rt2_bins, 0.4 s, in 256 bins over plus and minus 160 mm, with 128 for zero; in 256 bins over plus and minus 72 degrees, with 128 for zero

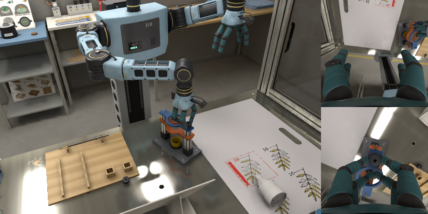R 548 -43 172, 0 1 -100, 40 -92 -1, 21, tips 18 -18 131, 19 20 131, -19 6 127, -19 -6 127. L 481 216 406, 0 0 -100, 0 -100 0, 112, tips 19 66 131, 19 -66 131, -19 -66 131, -19 66 131. Base. Camera 1202 -488 794, -73 38 -57, 49 87 -4

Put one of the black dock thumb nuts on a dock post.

0 130 140 127 128 129 43 241 128 128 128 128 128 128 128 128 128 128 128 128 128 128 128 128 128 128 0 128 128 128 128 128 128 128 128 128 128 128 128 128 128 128
